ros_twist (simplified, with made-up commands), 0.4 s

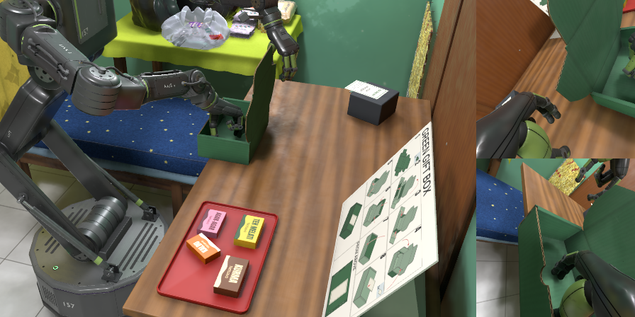R 507 -35 818, 12 -8 -99, 62 78 2, 55, tips 14 12 125, 24 82 125, 7 82 125, -10 40 66, -21 39 59. L 599 198 927, -6 3 -100, -85 53 7, 45, tips 15 -16 124, 23 -77 125, 6 -76 125, -10 -40 66, -21 -39 60. Base. Camera 872 -1246 1615, -22 79 -57, 96 28 2

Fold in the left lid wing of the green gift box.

right_twist: {linear: {x: 0.001, y: -0.001, z: -0.001}, angular: {x: 0.00, y: 0.00, z: 0.00}}
right_gripper: {position: 0.061}
right_thumb: {thumb_x: 0.003, thumb_y: 0.002, thumb_z: -0.001}
right_index: {index_x: 0.000, index_y: 0.000, index_z: 0.000}
right_middle: {middle_x: 0.000, middle_y: 0.000, middle_z: 0.000}
right_ring: {ring_x: 0.000, ring_y: 0.000, ring_z: 0.000}
right_little: {little_x: 0.000, little_y: 0.000, little_z: 0.000}
left_twist: {linear: {x: -0.006, y: -0.124, z: 0.003}, angular: {x: 0.09, y: 0.13, z: 0.05}}
left_gripper: {position: 0.045}
left_thumb: {thumb_x: 0.000, thumb_y: 0.000, thumb_z: 0.000}
left_index: {index_x: 0.000, index_y: 0.000, index_z: 0.000}
left_middle: {middle_x: 0.000, middle_y: 0.000, middle_z: 0.000}
left_ring: {ring_x: 0.000, ring_y: 0.000, ring_z: 0.000}
left_little: {little_x: 0.000, little_y: 0.000, little_z: 0.000}
cmd_vel: {linear: {x: 0.000, y: 0.000}, angular: {z: 0.000}}
